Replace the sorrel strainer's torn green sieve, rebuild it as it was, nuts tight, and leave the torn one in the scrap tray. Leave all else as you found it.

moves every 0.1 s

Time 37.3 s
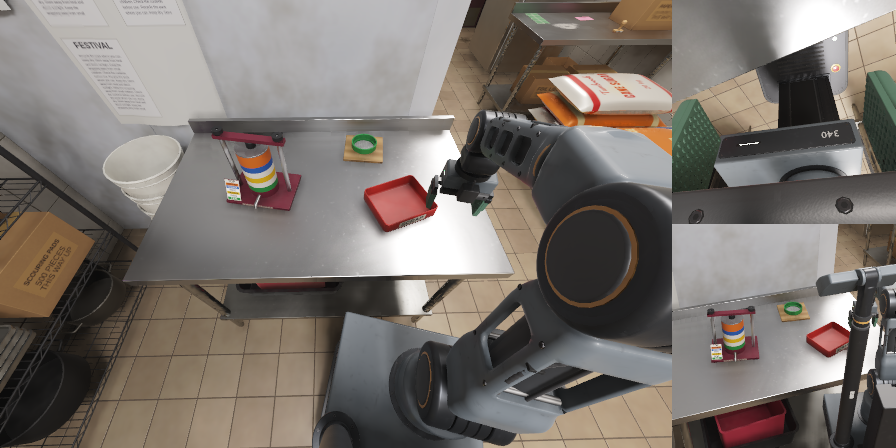C556 R568614342500600500597500477094e550533266 E513556

hold
R500497500
R500490500e500491500
R500482500e500482500
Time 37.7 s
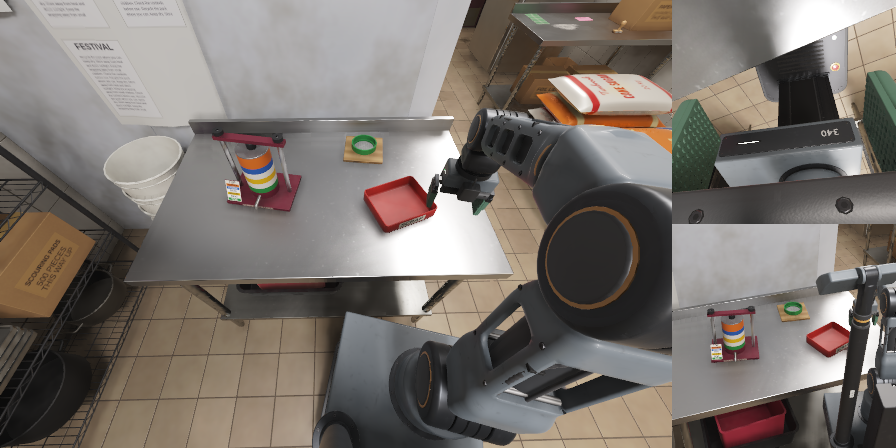C556 R568614342500600500597500477094e550535265 E513556

R500477500e500478500
R500478500e500479500
R500483500e500479501
R500492500e500487502
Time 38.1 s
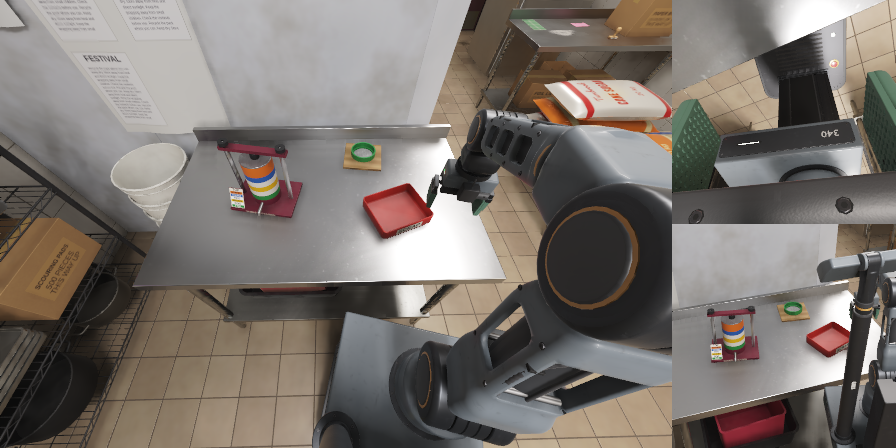C556 R568614342500600500597500477094e550534266 E513555

hold
R500500500
hold
hold
hold
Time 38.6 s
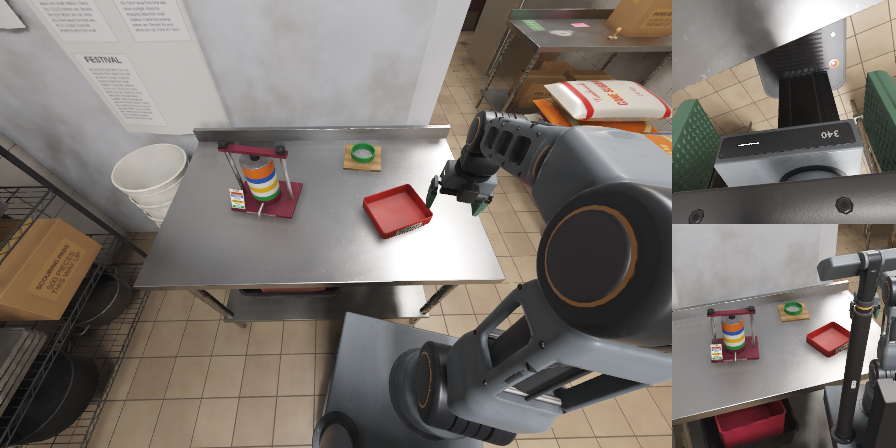C556 R568614342500600500597500477094e550533266 E513556

B500500502
B500500507
B500500515
B500500522
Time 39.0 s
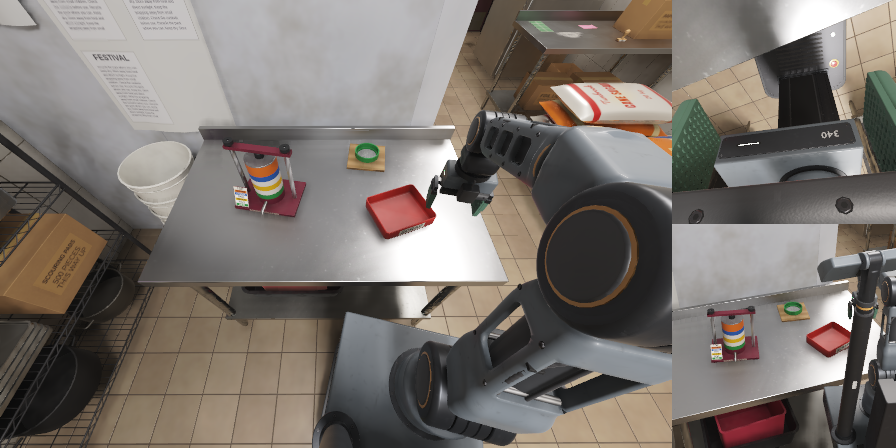C556 R568614342500600500597500477094e550533266 E513556

R499500500 B500500528
B500500533
B500500539
B500500545
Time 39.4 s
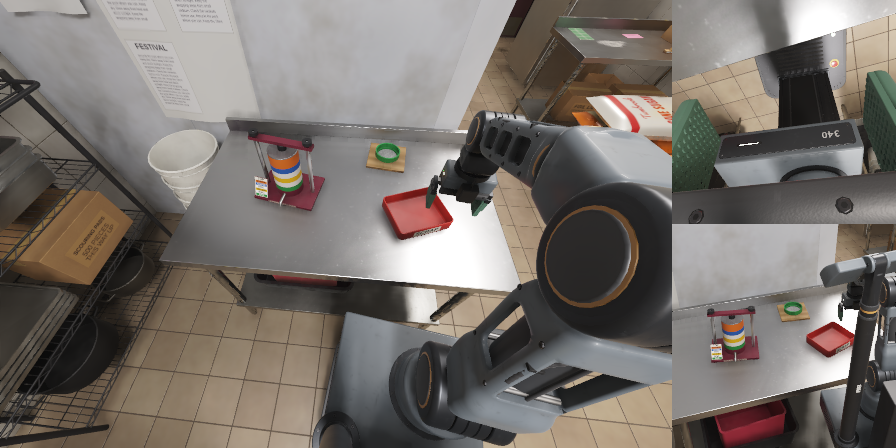C556 R568615342500600500597500477094e550533266 E513556

B500500550
B500500555
B500500559
B500500564
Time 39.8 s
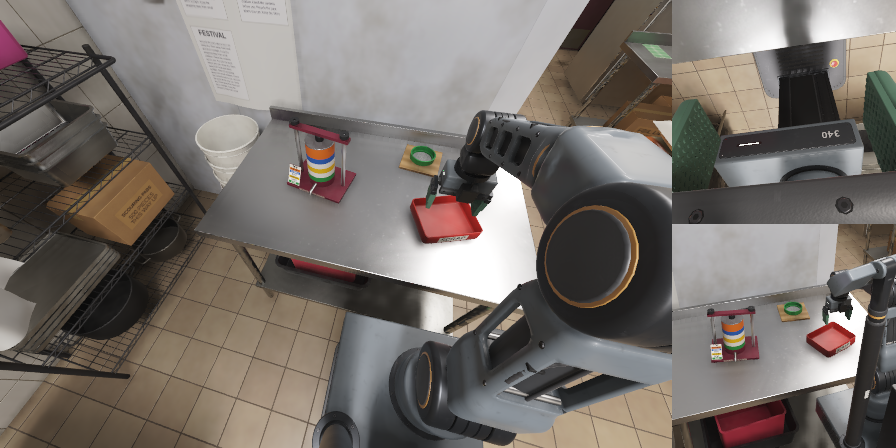C556 R568615342500600500597500477094e550533266 E513556

R499500500 B500500568
B500500572
B500500576
B500500579
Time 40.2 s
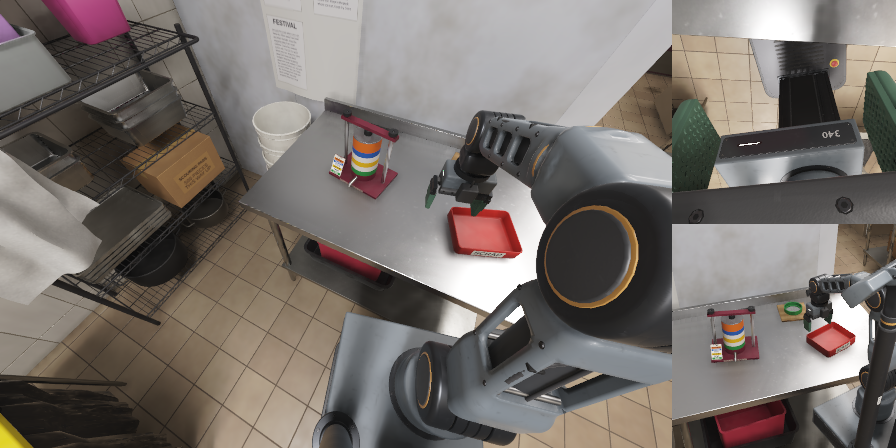C556 R568615342500600500597500477094e550533266 E513556

B500500581
B500500584
B500500586
B500500587
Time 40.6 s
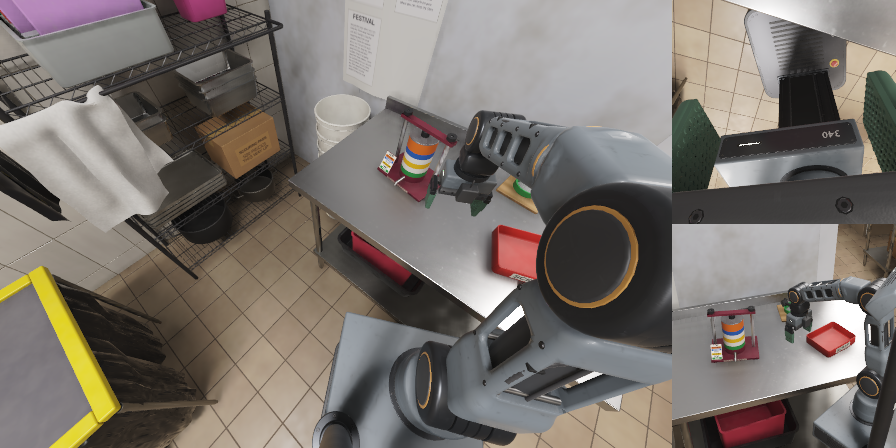C556 R568615342500600500597500477094e551533266 E513556

B500500587
B500500587
B500500587
B500500585
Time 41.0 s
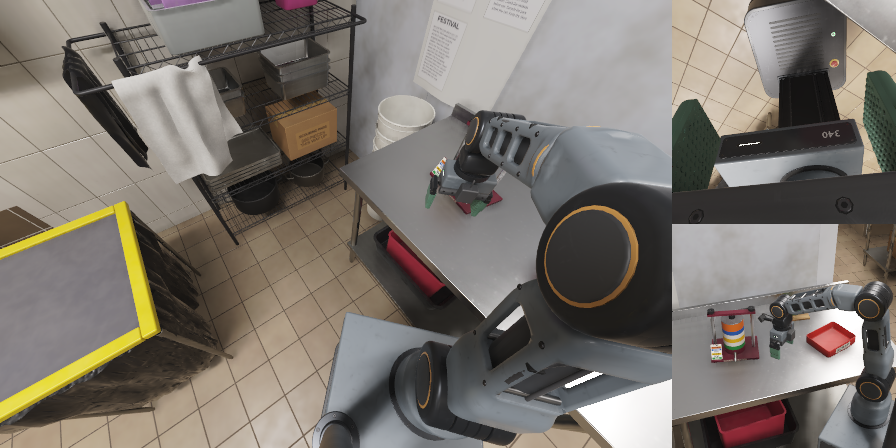C556 R568615342500600500597500477094e551533266 E513556

B500500584
B500500582
B500500579
B500500577
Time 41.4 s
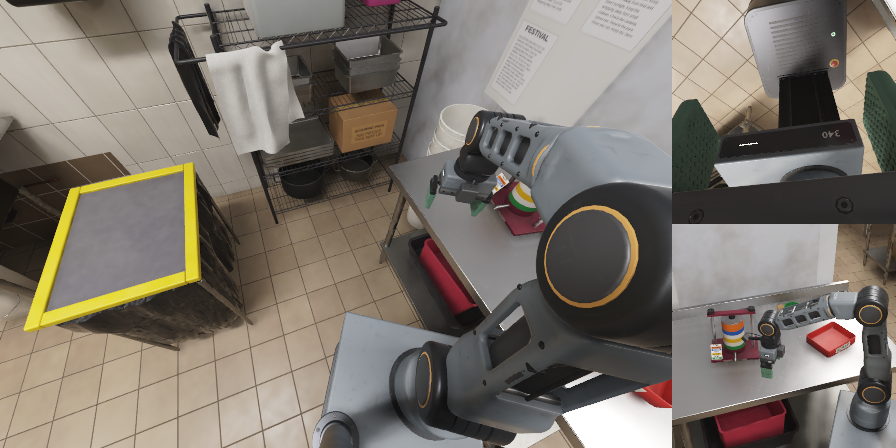C556 R568615342500600500597500477094e550533266 E513556

B500500573
B500500571
B500500565
B500500561
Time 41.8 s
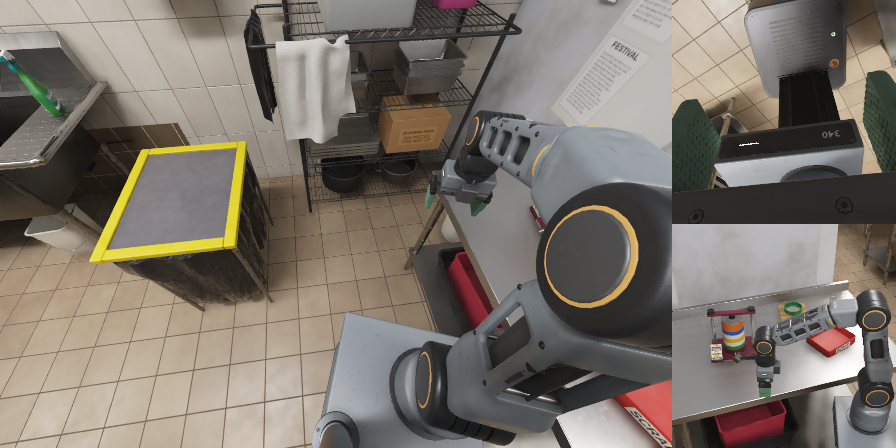C556 R568615342500600500597500477094e550533266 E513556

B500500556
B500500551
B500500547
B500500541
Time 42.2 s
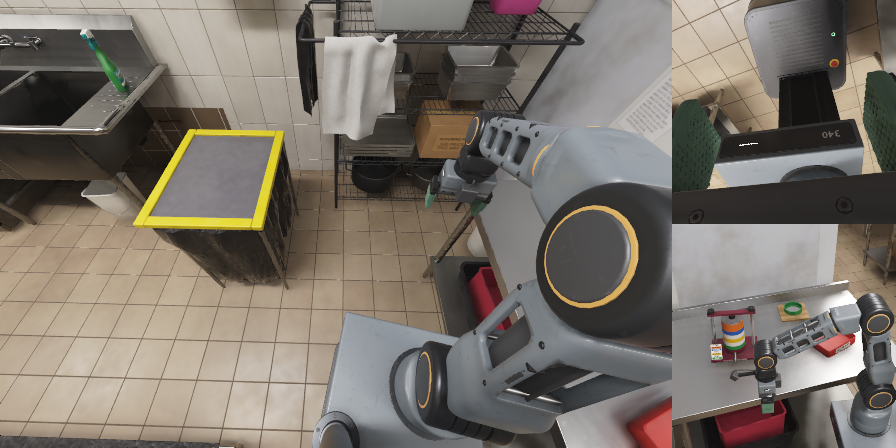C556 R568615342500600500597500477094e550533266 E513556

R501500500 B500500534
B500500528
B500500522
B500500516
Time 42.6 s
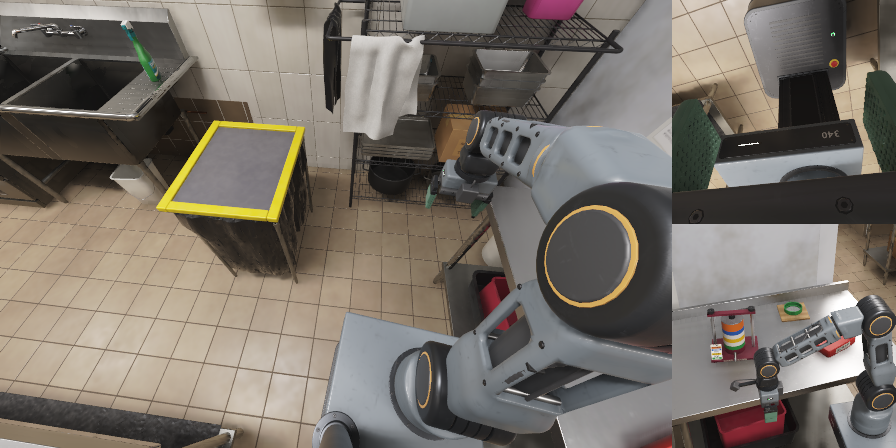C556 R568615342500600500597500477094e550533266 E513556

R501499500 B500500510
B501500504
B508500500
B520500499
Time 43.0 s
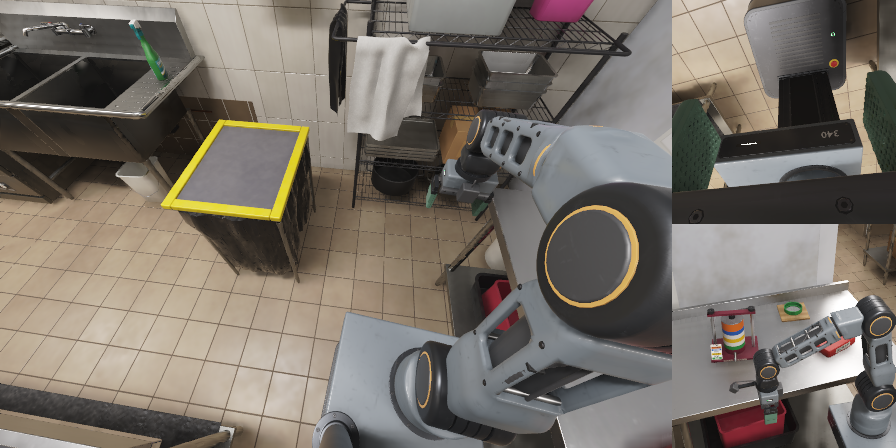C555 R568614342500600500597500477094e550533266 E513556

B533500499
B544500500
R500501501 B553500500
B559500500
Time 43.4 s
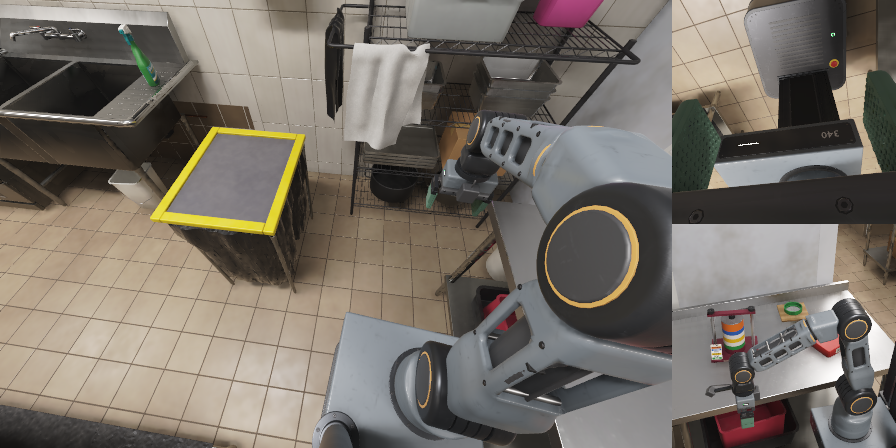C555 R568614342500600500597500477094e549533263 E513556

B563500499
B562500499
B560500500
B554500500
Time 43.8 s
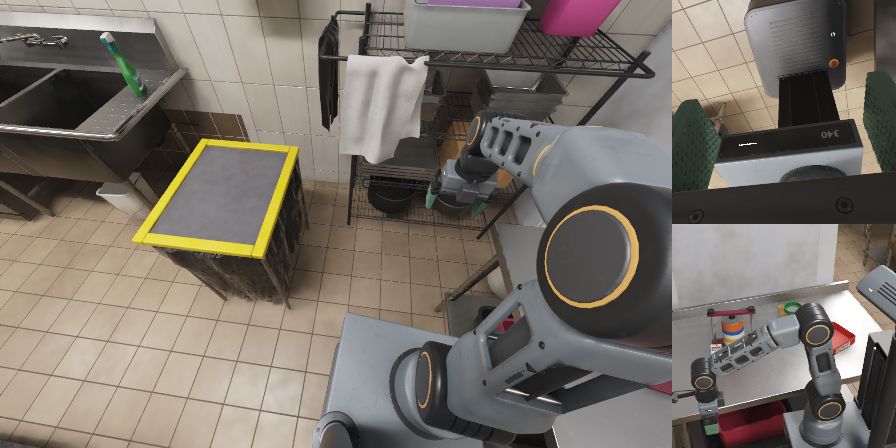C556 R568614342500600500597500477094e549533263 E513555

B546500500
B534500500
B522500500
B509500500
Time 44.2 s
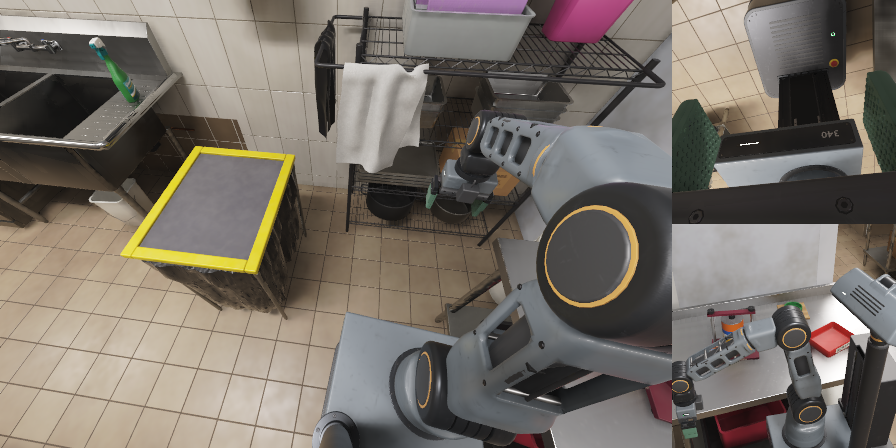C556 R568615342500600499597500477094e549533265 E513555

B502500496
B499500490
B500500482
B500500475
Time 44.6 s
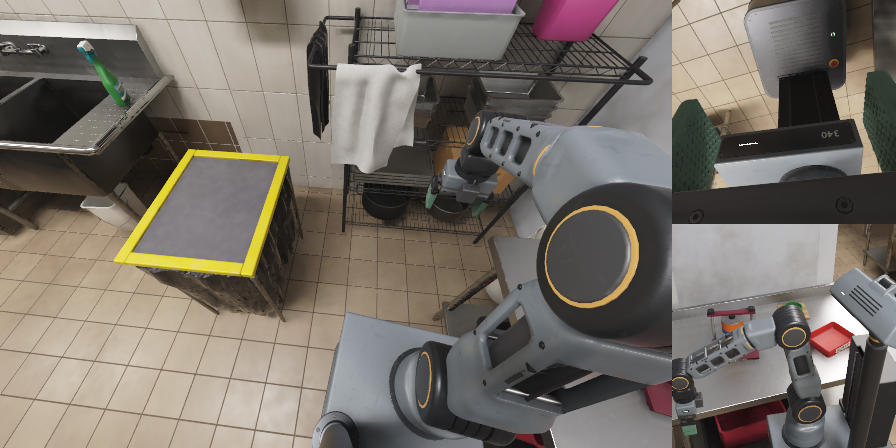C556 R568614342500600500597500477094e549533266 E513556

R501500500 B500500468
B500500462
B500500455
B500500450
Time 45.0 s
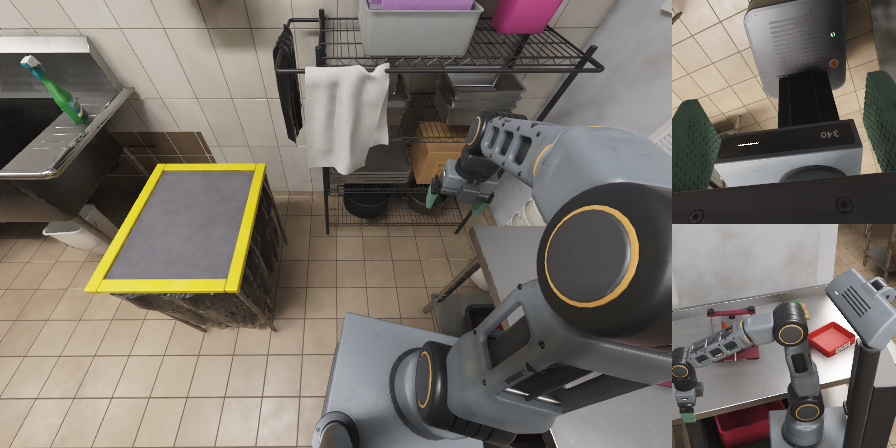C556 R568614342500600500597500477094e549533266 E513556

B500500444
B500500440
R501500500 B500500433
B500500429
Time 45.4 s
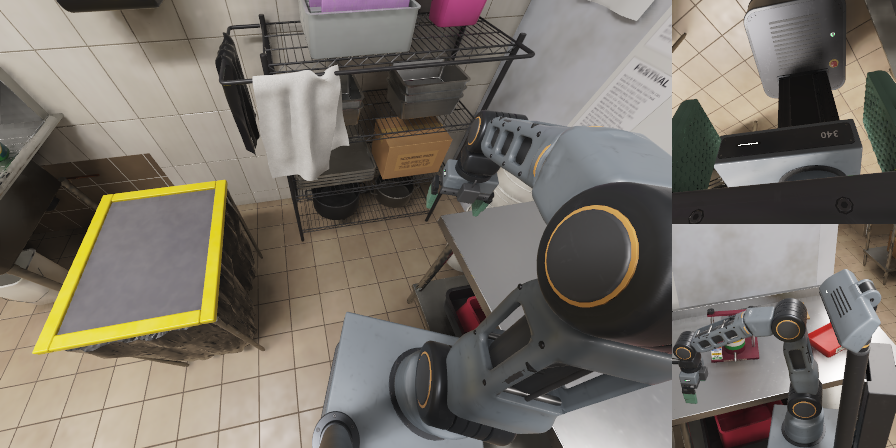C556 R569614342500600500597500477094e549533266 E513556

B500500425
B500500423
B500500420
B500500416
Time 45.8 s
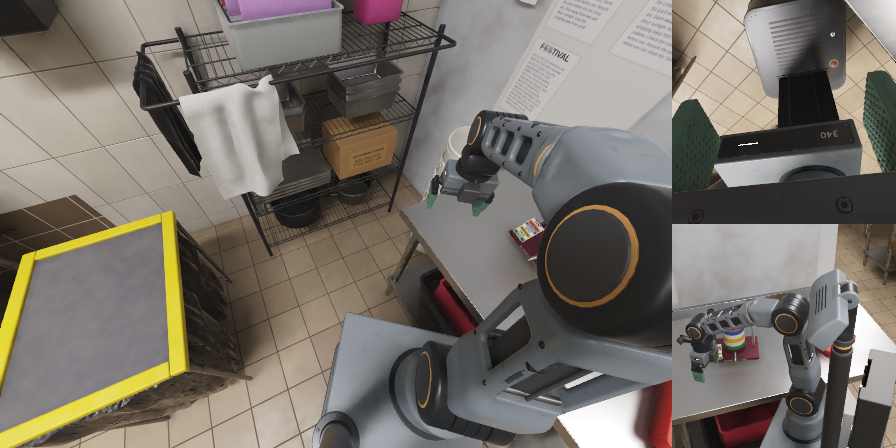C556 R569614342500600500597500477094e549533266 E513556

B500500415
B500500415
B500500415
B500500414
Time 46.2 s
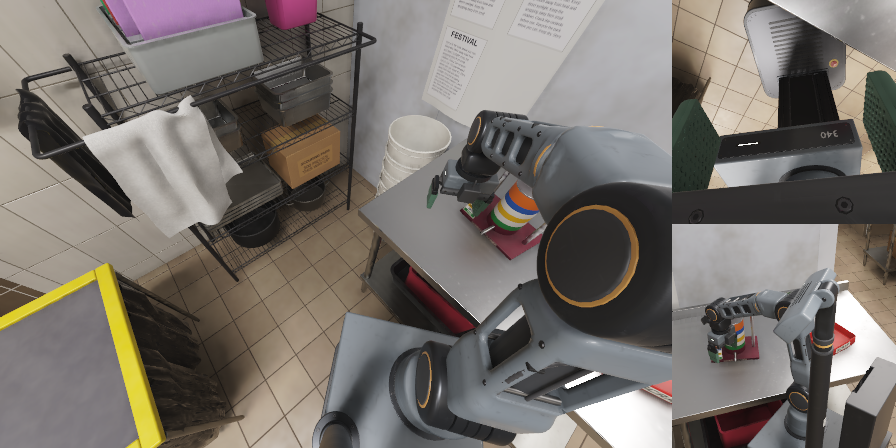C556 R569614342500600500597500477094e549533266 E513556

B500500415
B500500417
B500500419
B500500422
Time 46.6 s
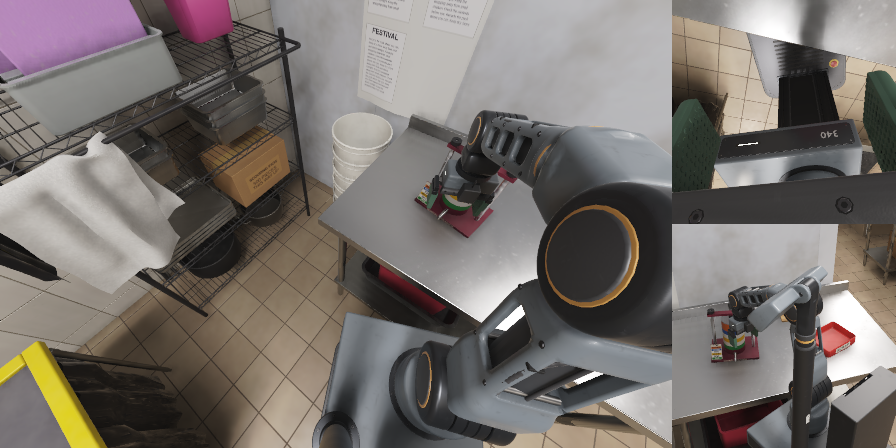C556 R569614342500600500597500477094e549533266 E513556

B500500425
B500500429
B500500434
B500500437
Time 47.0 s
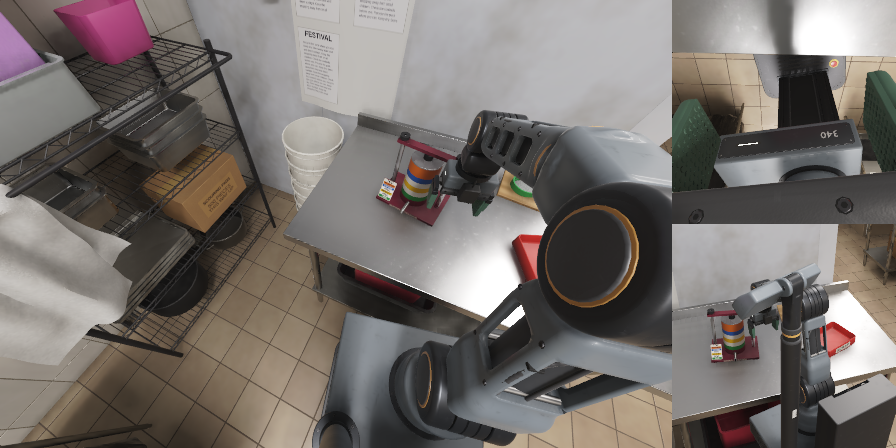C556 R569614342500600500597500477094e549533266 E513556

B500500444
B500500449
B500500455
R499500500 B500500461
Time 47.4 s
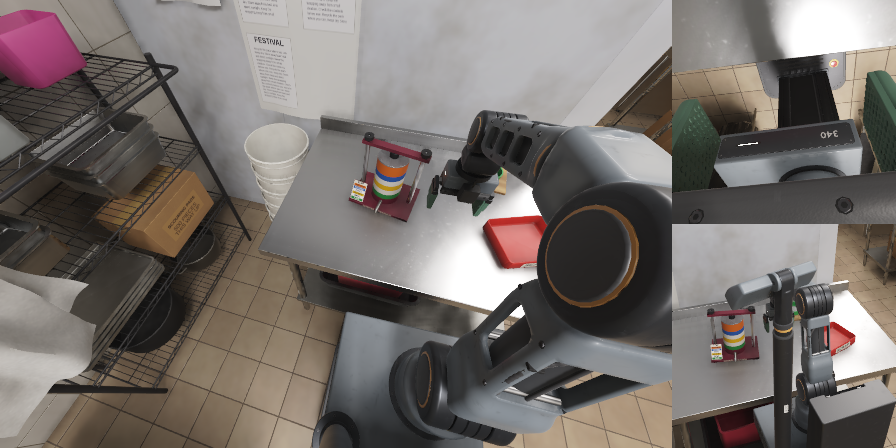C556 R569614342500600500597500477094e549533266 E513556

B500500469
B500500475
B500500482
R499500500 B500500489
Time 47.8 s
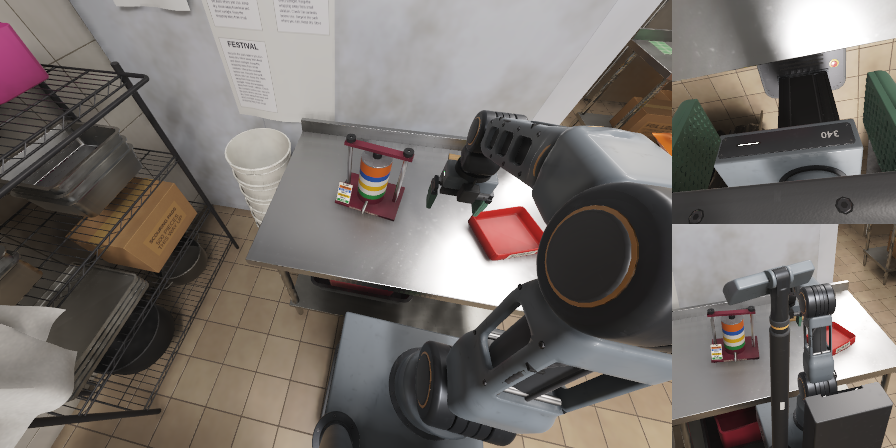C556 R568614342500600500597500477094e550533266 E513556

B502500496
B511500500
B526500501
B539500501
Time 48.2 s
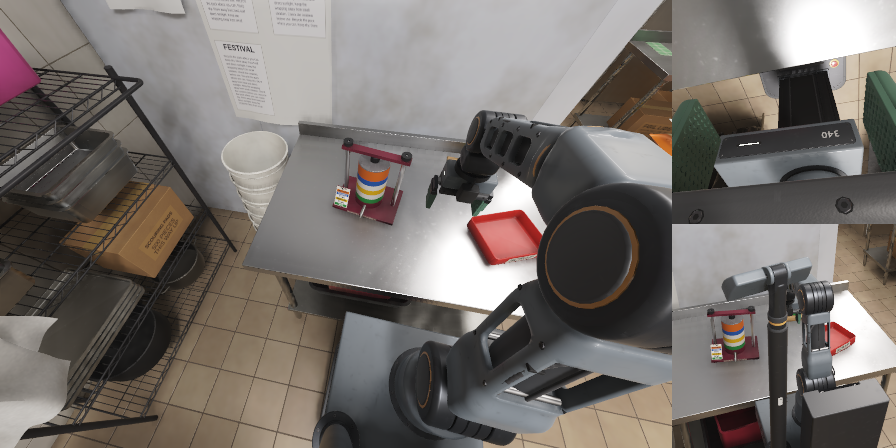C555 R568614342500600500597500477094e549533264 E513556

R501501503 B545500501
B541500501
B530500501
B514500501
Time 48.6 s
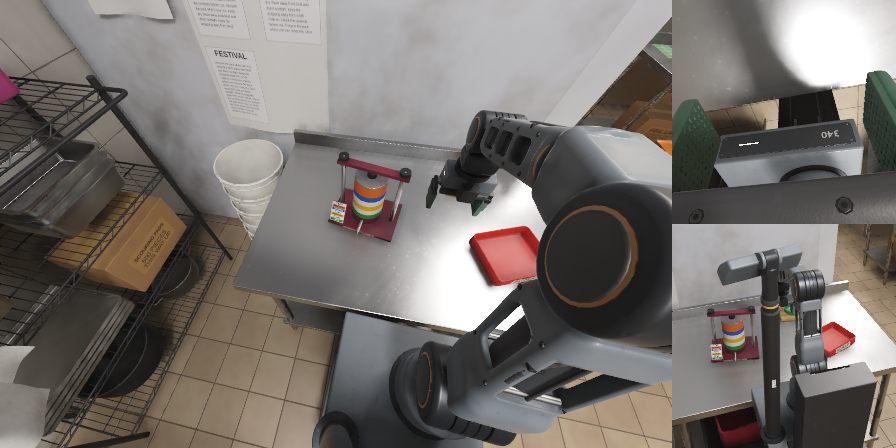C556 R568615342500600499597500477094e549533264 E513555

hold
hold
hold
hold
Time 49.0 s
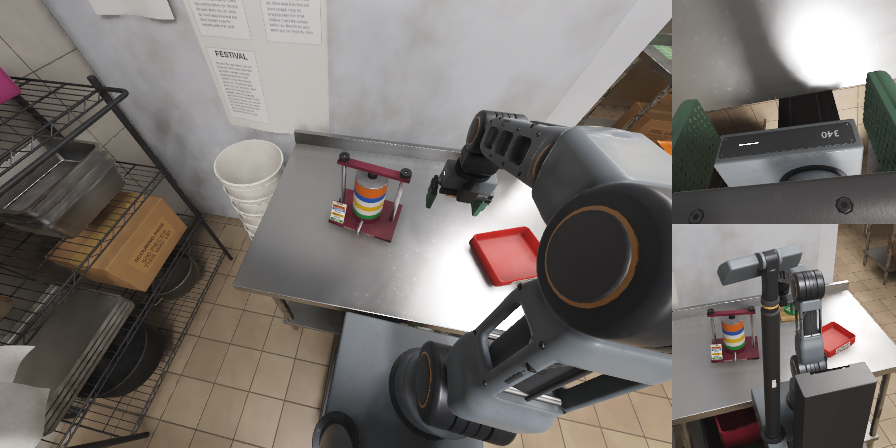C556 R568614342500600500597500477094e550533266 E513556

hold
hold
E491498
E467492
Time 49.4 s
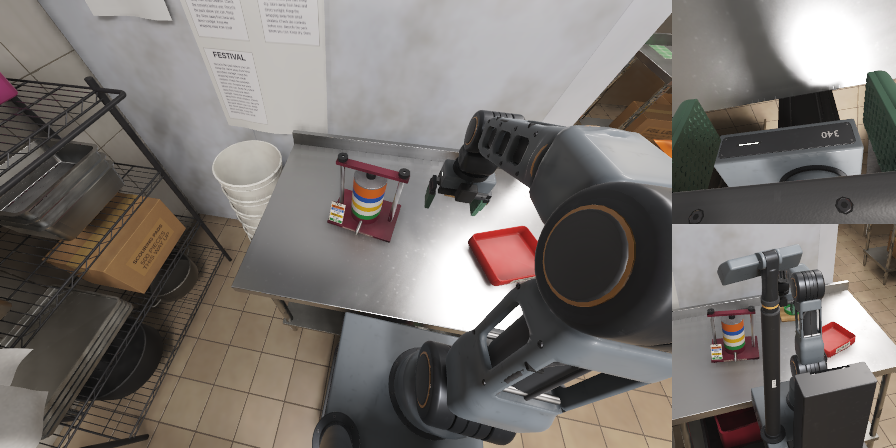C555 R566614343500600500598500479094e549534267 E512555

E435485
E408479
E398477
E410479
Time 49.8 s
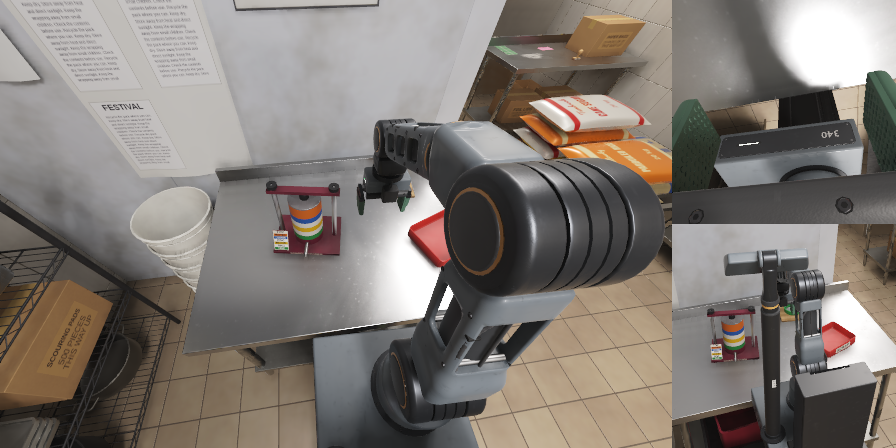C550 R522616359500600500599500515094e533535281 E491550

E440486
hold
hold
hold
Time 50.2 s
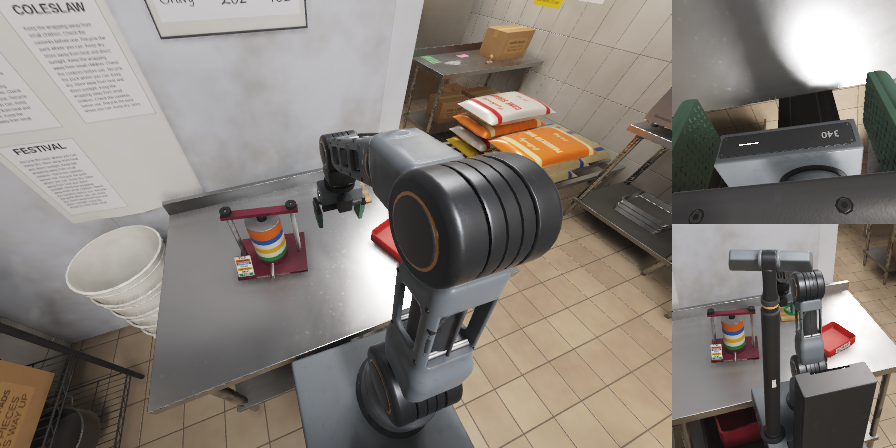C548 R502617360500600500595500530094e525536285 E482548

hold
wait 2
R499496501500503500460
R496491502500507500460
R490491505500511500460
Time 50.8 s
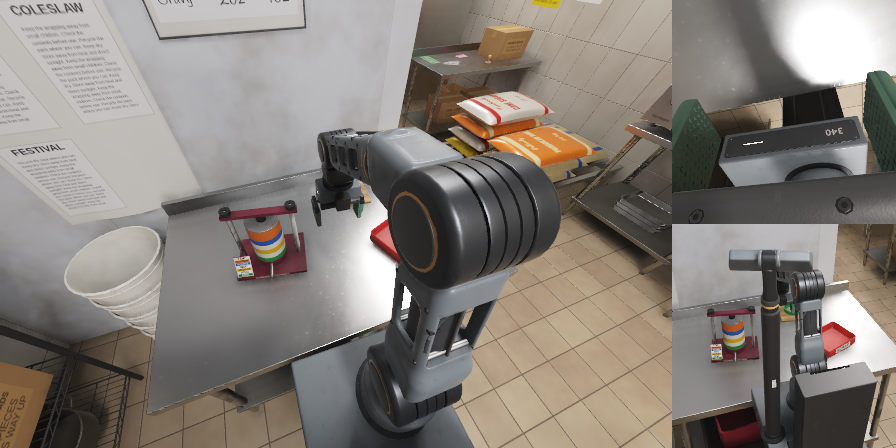C548 R501616360500600500596500527094e525536285 E482548

R483493509500514500500
R479495511500516500500
R477495512500518500464
R477496512500518501500
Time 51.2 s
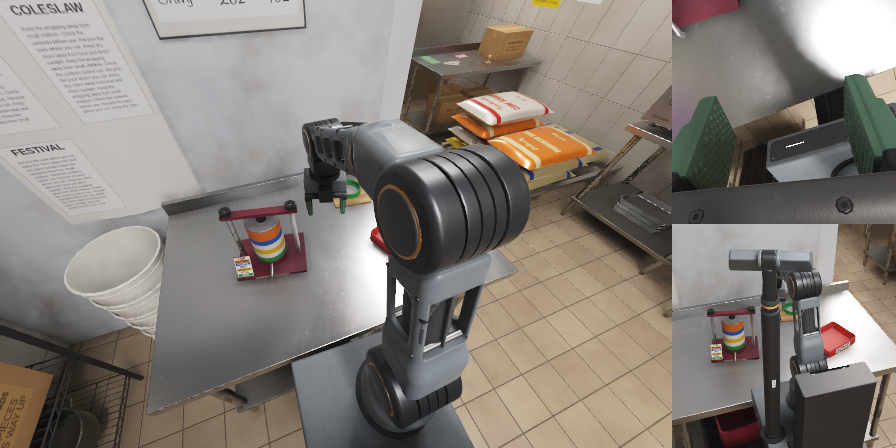C548 R493612365501600500600499502066e522537290 E482548

R476497513500518501500
R476498513500518500500
R475498512500518500500
R476499512500518500500
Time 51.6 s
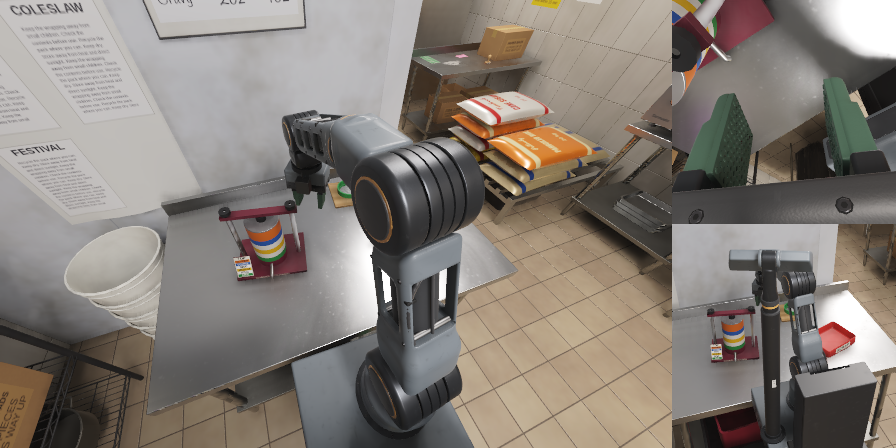C548 R482611370501600500597499476048e517540297 E482548

R476499512500519500500
R476500512500519501500
R476500512501518501500
R477501512500517500500
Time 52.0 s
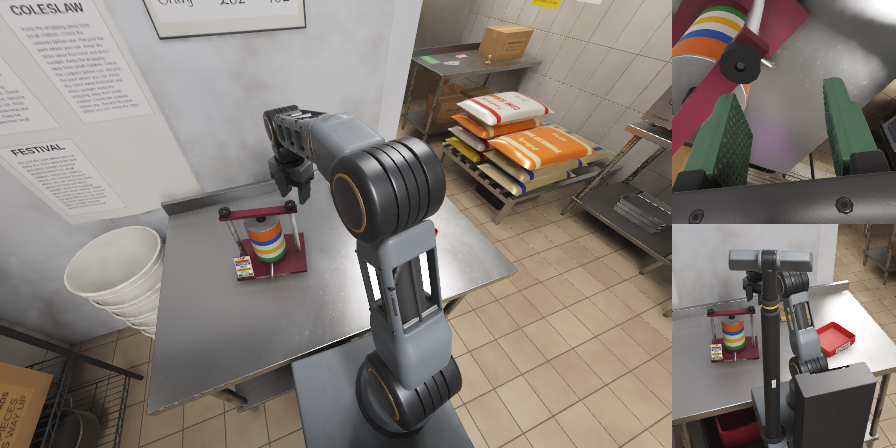C548 R472611376500600500586500450048e512543303 E482548

R477503512500517500500
R481505510500515500500
R487506506500511500500
R494504503501506501500
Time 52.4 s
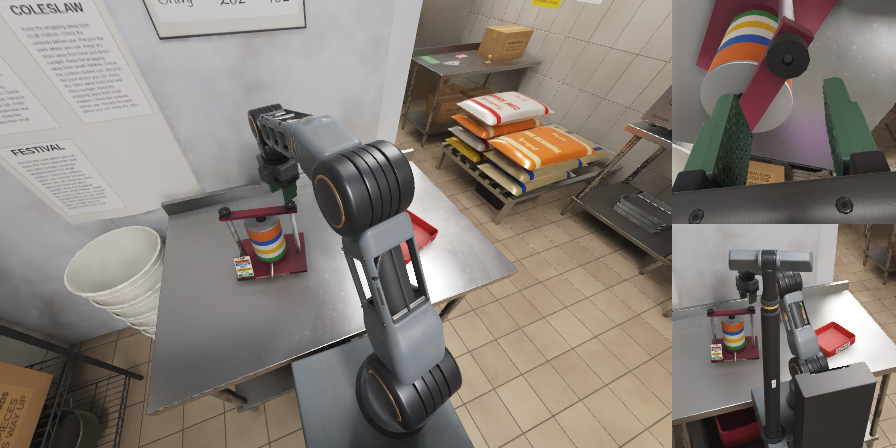C548 R464613380501600499573499432048e507548309 E482548

hold
hold
hold
hold
